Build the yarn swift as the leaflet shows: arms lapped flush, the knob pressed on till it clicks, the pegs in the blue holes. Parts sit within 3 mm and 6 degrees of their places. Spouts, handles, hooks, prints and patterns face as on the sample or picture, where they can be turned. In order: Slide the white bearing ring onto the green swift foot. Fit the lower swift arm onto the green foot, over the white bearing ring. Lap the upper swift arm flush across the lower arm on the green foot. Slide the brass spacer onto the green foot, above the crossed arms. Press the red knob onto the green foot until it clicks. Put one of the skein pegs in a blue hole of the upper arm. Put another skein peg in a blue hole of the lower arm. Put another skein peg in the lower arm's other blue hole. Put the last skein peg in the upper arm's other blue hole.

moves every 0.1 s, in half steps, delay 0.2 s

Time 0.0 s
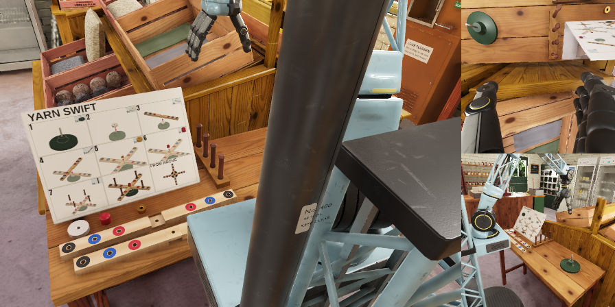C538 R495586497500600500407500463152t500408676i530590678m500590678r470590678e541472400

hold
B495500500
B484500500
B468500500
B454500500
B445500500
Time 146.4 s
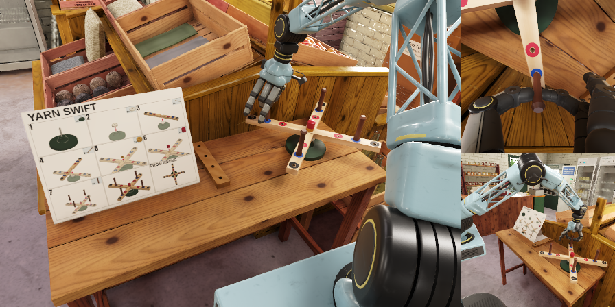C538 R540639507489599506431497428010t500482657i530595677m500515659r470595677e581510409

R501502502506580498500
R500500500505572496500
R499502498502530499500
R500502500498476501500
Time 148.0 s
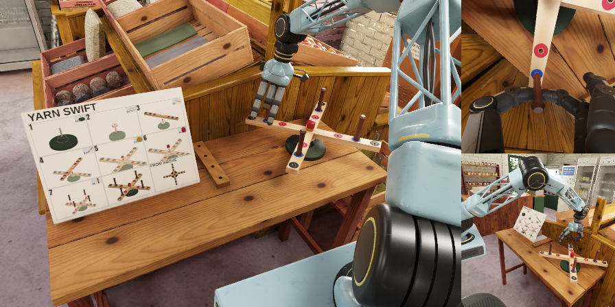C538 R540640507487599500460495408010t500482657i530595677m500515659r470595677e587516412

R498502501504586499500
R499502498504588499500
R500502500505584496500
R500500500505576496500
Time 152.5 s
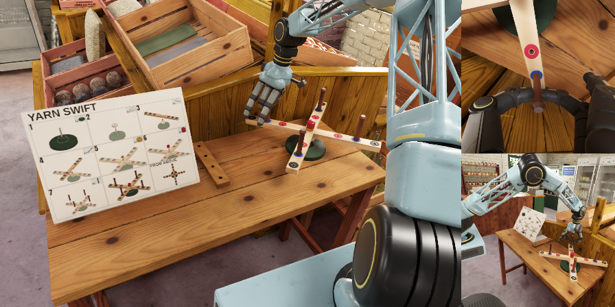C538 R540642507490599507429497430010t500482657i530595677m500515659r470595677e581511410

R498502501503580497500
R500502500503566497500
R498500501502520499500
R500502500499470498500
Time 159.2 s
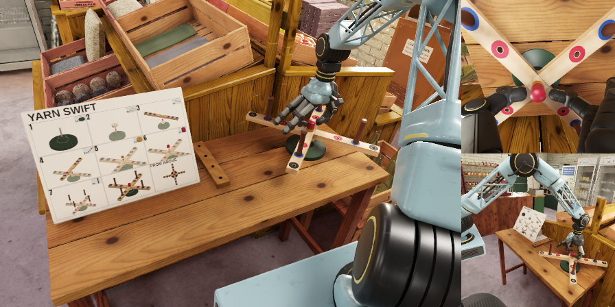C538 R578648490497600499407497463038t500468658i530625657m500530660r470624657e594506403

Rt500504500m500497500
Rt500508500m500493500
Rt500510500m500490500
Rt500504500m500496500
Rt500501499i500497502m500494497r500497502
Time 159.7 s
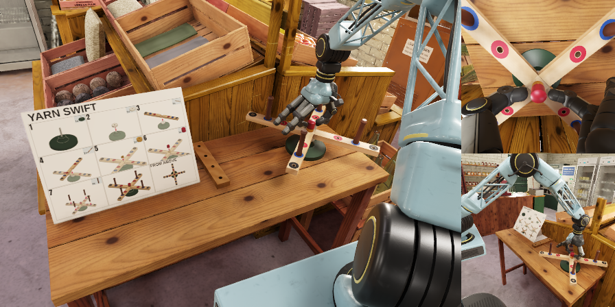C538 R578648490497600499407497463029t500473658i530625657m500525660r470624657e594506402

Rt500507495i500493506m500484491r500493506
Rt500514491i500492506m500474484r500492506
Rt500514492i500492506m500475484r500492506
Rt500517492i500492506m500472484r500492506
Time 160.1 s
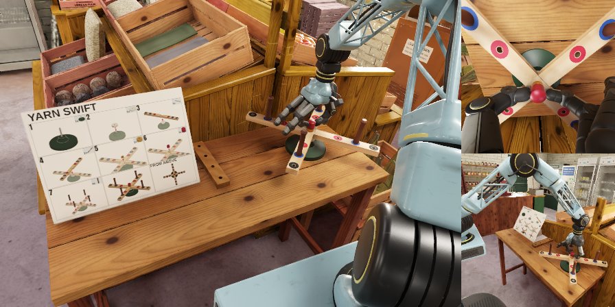C538 R578648490498600499407497463022t500476657i530620661m500522659r470620661e594506403

Ri500492505r500492505
Ri500492505r500492505
Ri500492505r500492505
Ri500492505r500492505
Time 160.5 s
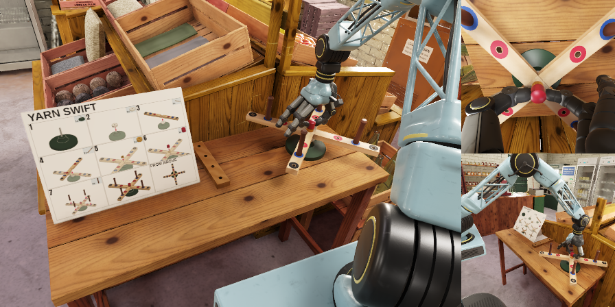C538 R578648490498600499407497463021t500477657i530610668m500521659r470610668e594506403

R500496500i500492504r500492504
R500494500i500492504r500492504
R500492500i500493503r500493503
hold
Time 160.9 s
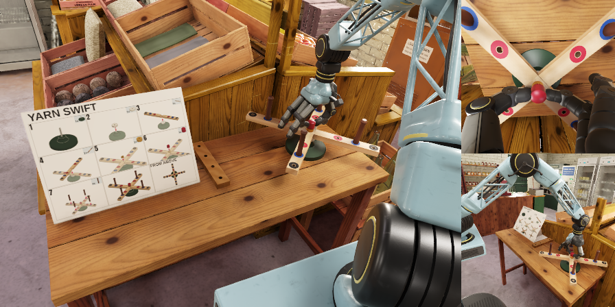C538 R578648490498600499407497463021t500477657i530600673m500521659r470600673e594506402

hold
R500496500t500512494m500479489
Rt500504498i500501500m500492497r500501500
R500488500t500499500m500499500
R502474499m500500499
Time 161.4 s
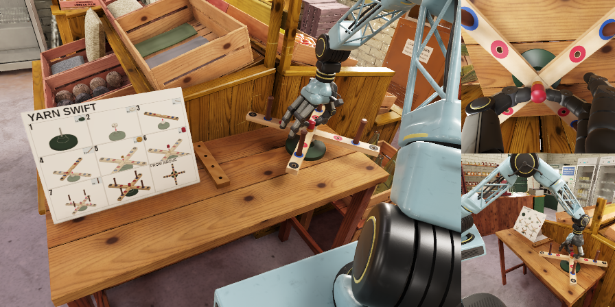C538 R578648490497600499407497463022t500477657i530595676m500522660r470595676e594506402

R501448494t500500499m500500499
R498426488t500499500
R494414474t500497500i500511494m500503500r500511494
R491414458500500500500t500493501i500519489m500507500r500517491
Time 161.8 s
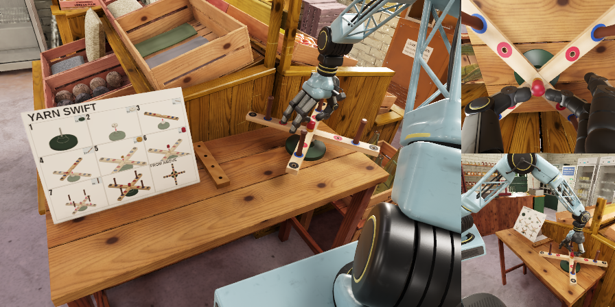C538 R578636489498600499407497463024t500475657i530596675m500523660r470596675e593500398

R493426451t500492501i500520488m500507500r500516490
R494442455t500494500i500516489m500505500r500515489
R496462470i500510492r500512490
R498476481i500506495r500509494
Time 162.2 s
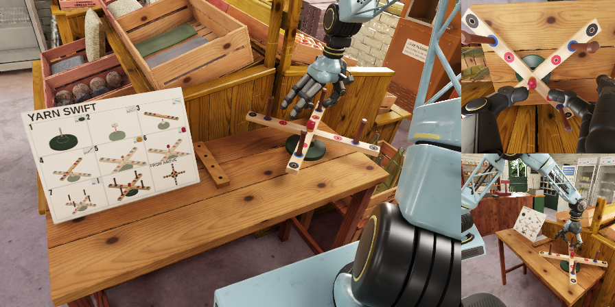C538 R577623481498600500407498463037t500469658i530618663m500529660r470614665e591489386

R498490491i500504497
Rr500503498
Ri500501499
hold
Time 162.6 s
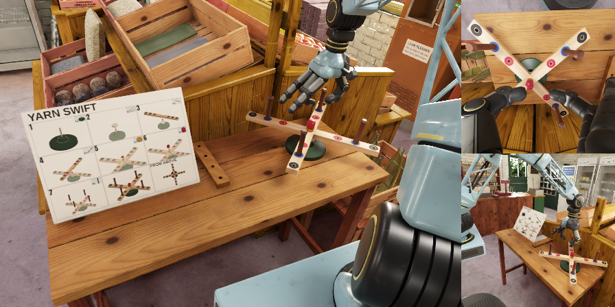C538 R576620478498600499407497463040t500467657i530624657m500530660r470624658e591486383

hold
hold
hold
hold
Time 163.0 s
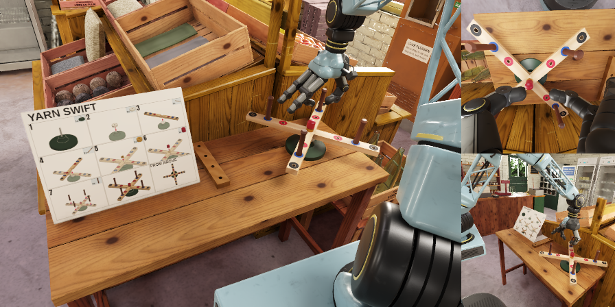C538 R576620478497600499407497463040t500467657i530625657m500530660r470625657e591487383

hold
hold
hold
hold
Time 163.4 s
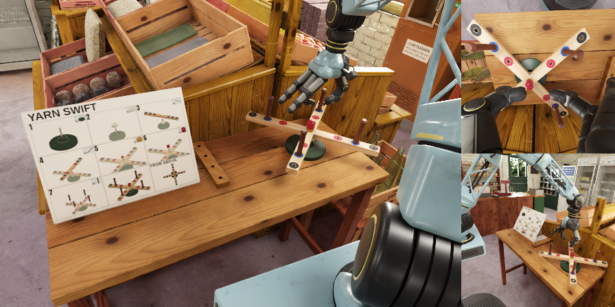C538 R576620478497600499407497463040t500467657i530625657m500530660r470625657e591487383

done
